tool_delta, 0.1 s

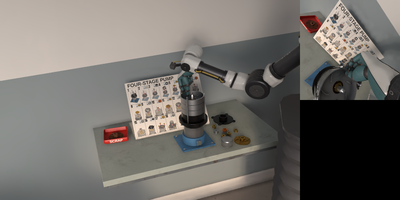R 124 631 1392, 14 98 -14, -41 19 89, 0, tips 16 39 124, 26 51 125, 5 50 124, -10 43 56, -22 41 51. Base. Camera 880, -4 43 90, 100 9 0

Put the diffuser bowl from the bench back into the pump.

R499499496499500500502t499497499i499505500m501505500r500500500l500500500 B500500500
